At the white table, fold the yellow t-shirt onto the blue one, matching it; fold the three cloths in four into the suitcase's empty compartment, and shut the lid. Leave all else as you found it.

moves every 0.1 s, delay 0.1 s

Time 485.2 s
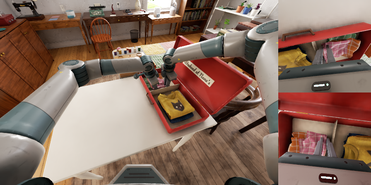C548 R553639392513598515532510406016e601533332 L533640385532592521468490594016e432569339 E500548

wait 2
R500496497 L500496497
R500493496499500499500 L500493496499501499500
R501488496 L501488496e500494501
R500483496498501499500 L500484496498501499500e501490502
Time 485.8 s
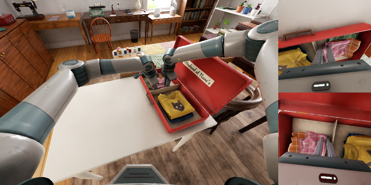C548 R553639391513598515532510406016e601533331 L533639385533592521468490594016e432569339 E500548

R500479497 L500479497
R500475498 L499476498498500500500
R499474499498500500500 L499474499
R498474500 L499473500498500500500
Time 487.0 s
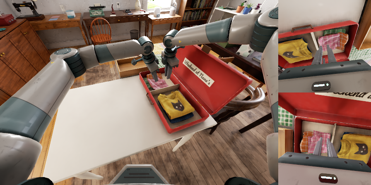C548 R551619395513599509531505405019e598524330 L530619388532593515469496595019e431557341 E500548

R493485512499500501500 L490486511
R494489509 L492489508
R497493506 L495493505
R498496502
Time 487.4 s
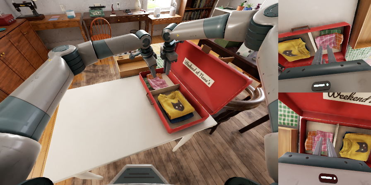C548 R549614400512599508531504405019e594523332 L527614393532594514469496595019e431554341 E500548

hold
hold
hold
R498495499 L495494497
R498491498 L490490496500500501500
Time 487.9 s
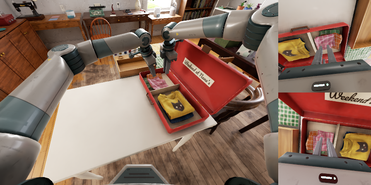C548 R549613400512599508531504405019e594523332 L526613393531594514469496595019e431554341 E500548

R497485497 L482483493500500502500
R496479496 L475478491500500503500
R497472496500498499500 L467476488500500504500e475483496
R499465495501495499500 L460477486500500504500e470482495
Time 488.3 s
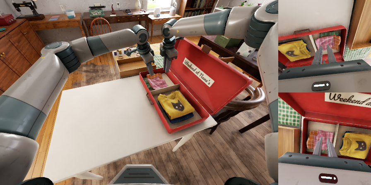C548 R548608399512599508532504405019e594520331 L520608391529595514469495595019e426550340 E500548

R500461495501491500500 L454480483500500505500e465484493
R502458494502489500500 L451483480500499505500e462486491
R504457493502488500500 L450484479500499505500e460488489
R504457492502487500500 L449487478500500505500e461489488
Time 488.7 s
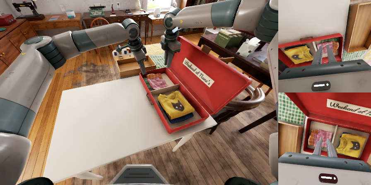C548 R549595398511599511541505409019e597514328 L505602386524596515469493595019e413545337 E500548

R505459491502486500500 L450490479500500505500
R505461491502485500500 L452494479500500505500
R507463491503483499500 L455497480500499505500
R508465492503481499500 L457498481500500505500
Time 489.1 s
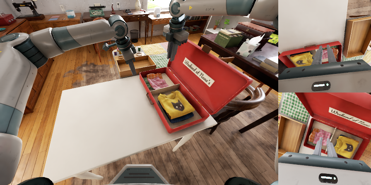C548 R550583396509598515556508417019e602508323 L490599380519597516469491595019e400542333 E500548

R511467492503480499500 L458499482499500505500
R512468492503479500503 L460499482499500504500
R513469492503479500500 L461500483499499504500
R514470492503479500500e521492484 L462500482500499504500e474497484
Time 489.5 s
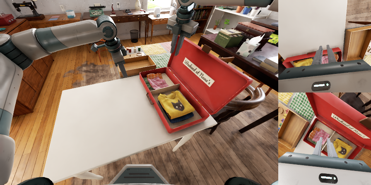C548 R554573394506598520573510432022e609504318 L477599374515598515469490594019e390541328 E500548

R516472492503479500500 L462499483500500504500e474495484
R517473492503479500500 L462499482500500504500
R517475491503479500500 L462499482500500504500
R518477491504480500500 L461499482500500504500
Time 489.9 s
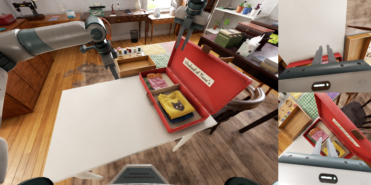C548 R558565392501597524585512448022e614503314 L467599370511598516469488594019e384540324 E500548

R519478491504480500500 L461499482500500504500
R520479491504479500500 L460500481500499504500
R522480491503479499500 L459500480500499504500
R523480491503479499500 L459501480500499504500
